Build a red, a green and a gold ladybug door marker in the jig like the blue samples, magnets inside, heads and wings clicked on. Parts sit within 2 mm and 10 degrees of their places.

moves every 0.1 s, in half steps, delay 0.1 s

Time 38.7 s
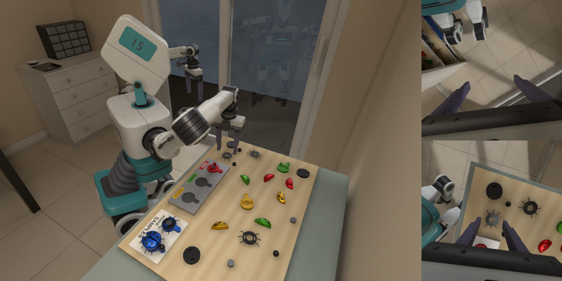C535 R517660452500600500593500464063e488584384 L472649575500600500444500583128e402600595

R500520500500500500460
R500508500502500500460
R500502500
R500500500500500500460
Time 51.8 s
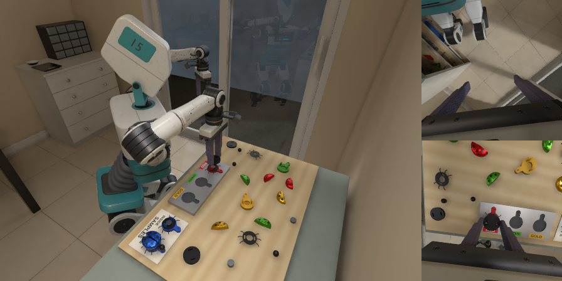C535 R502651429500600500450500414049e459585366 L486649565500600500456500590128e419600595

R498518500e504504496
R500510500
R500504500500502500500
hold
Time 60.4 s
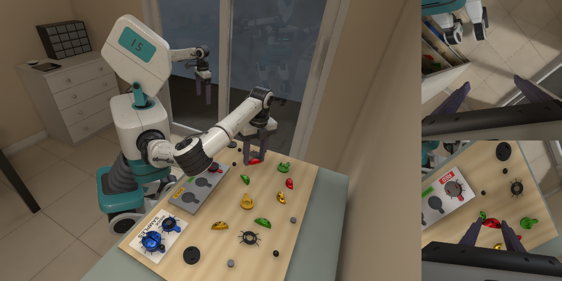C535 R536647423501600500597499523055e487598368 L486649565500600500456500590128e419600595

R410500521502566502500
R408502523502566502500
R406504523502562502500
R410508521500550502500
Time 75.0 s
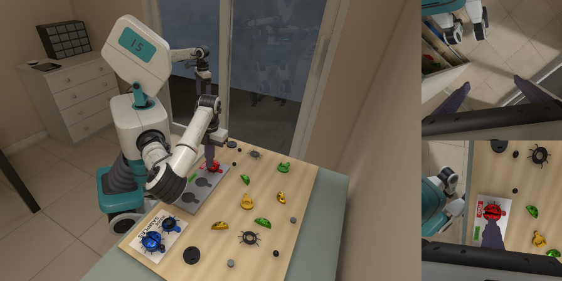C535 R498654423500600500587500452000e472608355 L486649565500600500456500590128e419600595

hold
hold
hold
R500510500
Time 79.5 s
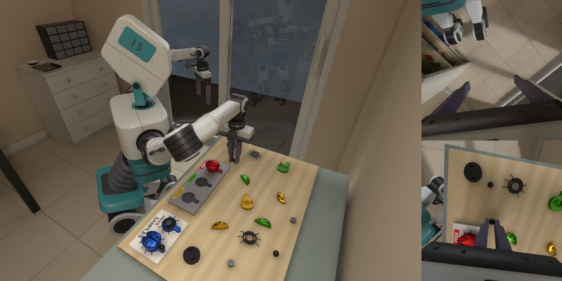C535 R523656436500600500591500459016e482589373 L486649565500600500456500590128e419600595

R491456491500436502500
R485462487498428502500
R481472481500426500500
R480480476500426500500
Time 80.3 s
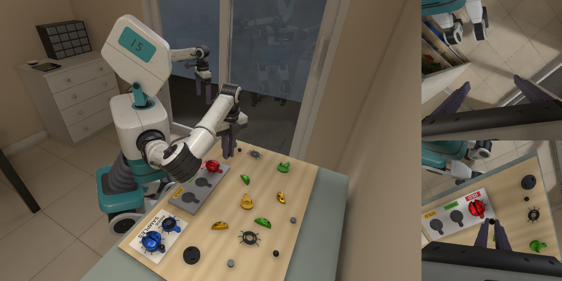C535 R515647428501600500579499561016e482601363 L486649565500600500456500590128e419600595

R474516474500436502500
R480526478500448502500
R489532487498468500500
R496530496498486500500
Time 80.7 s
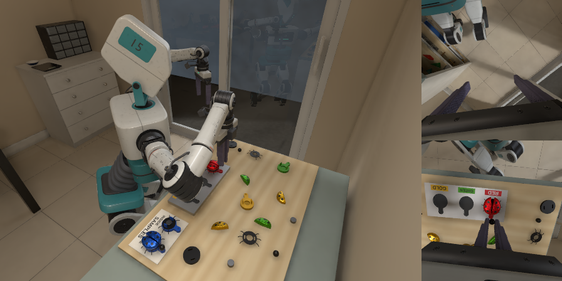C535 R510652423500600500550500587016e483611359 L486649565500600500456500590128e419600595

R500522500
R500514500
hold
hold
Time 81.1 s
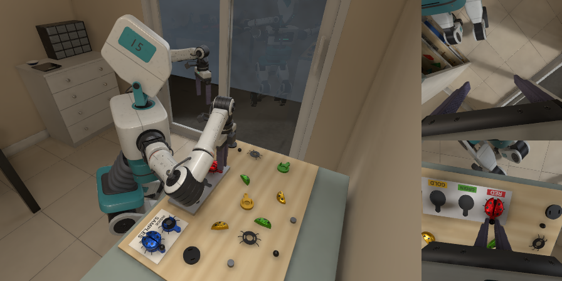C535 R510655423500600500549500587016e483614358 L486649565500600500456500590128e419600595

R500500502
hold
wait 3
R500502500
R500504500
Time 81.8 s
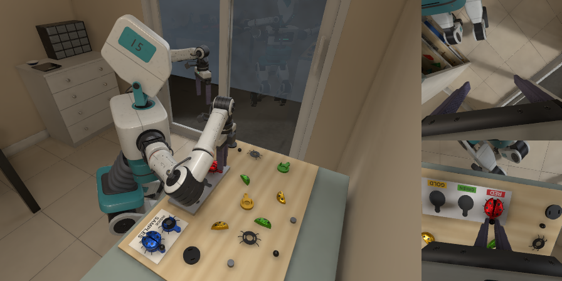C535 R510655423500600500549500587016e483614358 L486649565500600500456500590128e419600595

R500508500
R500512500
R500514500
R500512500
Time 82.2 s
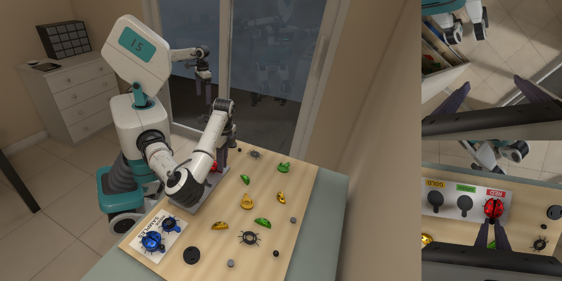C535 R510657423500600500549500587016e483615358 L486649565500600500456500590128e419600595

R500510500
R500510500
hold
hold
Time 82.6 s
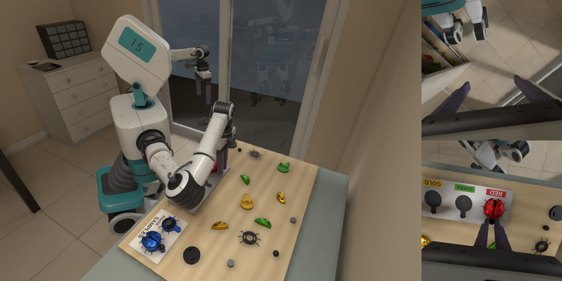C535 R510659423500600500549500587016e484616358 L486649565500600500456500590128e419600595

hold
R500506500
R500510500
R500514500
R500514500
hold
R500512500
R500506500
R500498500
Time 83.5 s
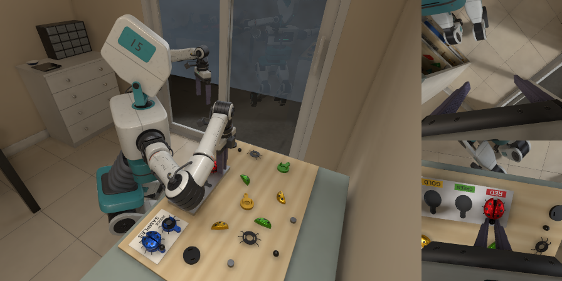C535 R510659423500600500549500587016e484617357 L485649565500600500456500590128e419600595

R500494500
hold
R500496500
hold
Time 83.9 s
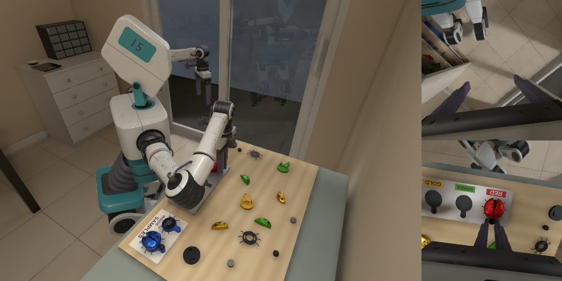C535 R510659423500600500549500587016e484616358 L486649565500600500456500590128e419600595

hold
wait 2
R500502500
R500506500500500500511
R500506500
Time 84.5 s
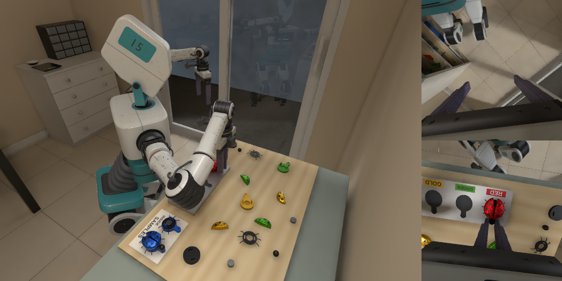C535 R510659423500600500549500587016e484616357 L486649565500600500456500590128e419600595

hold
hold
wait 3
R500496500
R500490500e504500502
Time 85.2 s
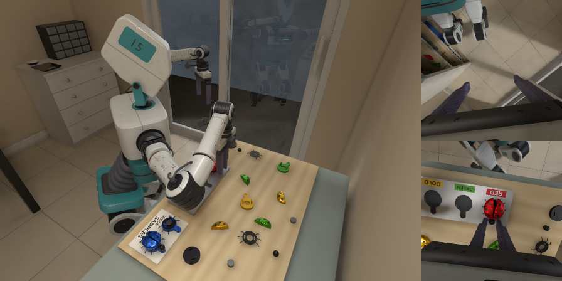C535 R510659423500600500549500587027e484616357 L486649565500600500456500590128e419600595

R500476500
R504460500500504500500
R530450504500522500500
R560454508500542500539
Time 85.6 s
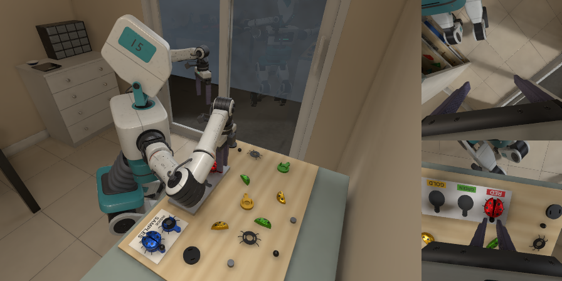C535 R511653423500600500552500586027e483610360 L486649565500600500456500590128e419600595

R581470512500560500500
R589484513500570500500
R589494513500572500500
R585498512500574498500
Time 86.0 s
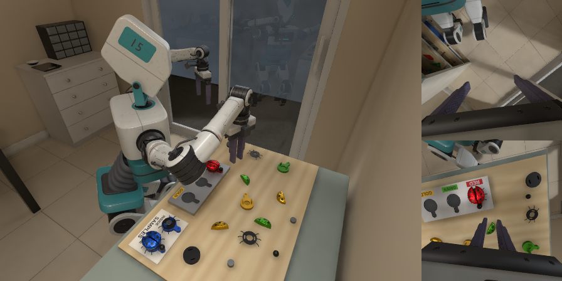C535 R529647426499600500584501554042e486596369 L486649565500600500456500590128e419600595

R581500512500576498500
R581500512500576498500
R581502510500576498500
R583502510500576498500
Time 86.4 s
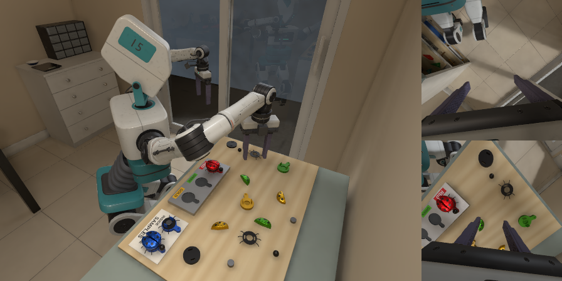C535 R547646429499600500600501500066e492588381 L486649565500600500456500590128e419600595

R585506512500576498500
R587510513498572498500e545502566
R583516512498562498500e550520556
R572524509500550498500e545526545
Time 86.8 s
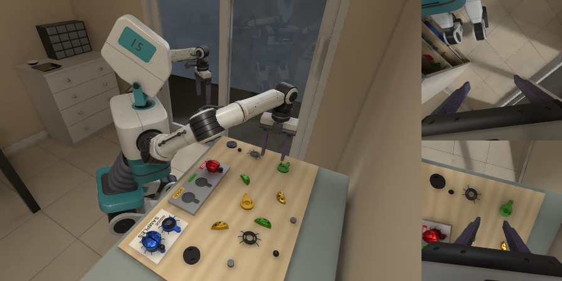C535 R565648431499600500585501448066e502589396 L486649565500600500456500590128e419600595

R550530506500536498500e530522530
R530530504500522498500
R514522501500512498500
R504514500
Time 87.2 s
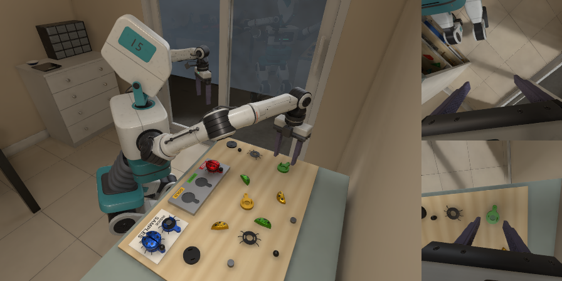C535 R575653432499600500571500429066e507592401 L486649565500600500456500590128e419600595

R500508500
hold
hold
R498518498
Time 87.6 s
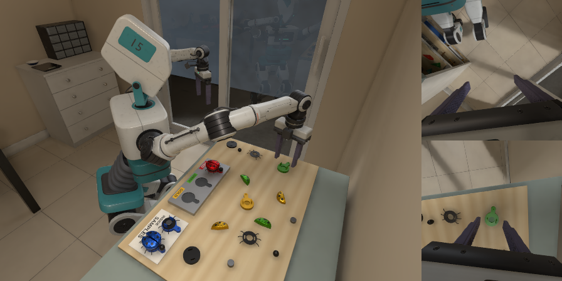C535 R575655432500600500570500428066e507592401 L486649565500600500456500590128e419600595

R496538498500502500500
R498542498
R500532498500500500460
R500520500500500500460
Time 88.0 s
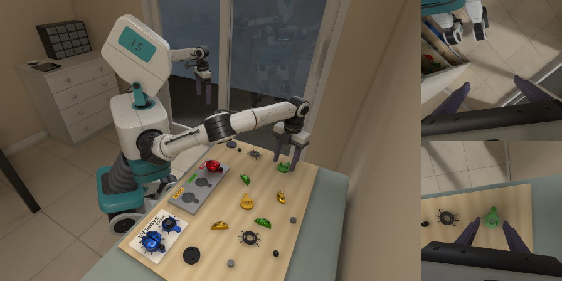C535 R574662432500600500569500428066e507594398 L486649565500600500456500590128e419600595

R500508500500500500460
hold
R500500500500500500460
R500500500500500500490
